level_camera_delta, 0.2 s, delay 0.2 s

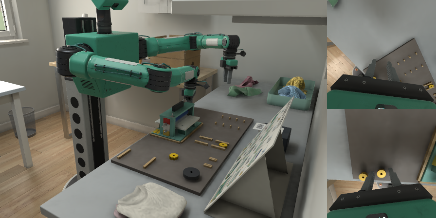R 148 515 1360, 0 100 0, -28 -1 -96, 43. L 354 362 1401, -1 100 0, 24 0 -97, 32. Base. Camera 546, 0 36 93, 100 -1 0

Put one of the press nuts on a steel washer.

R500510501 B500500500
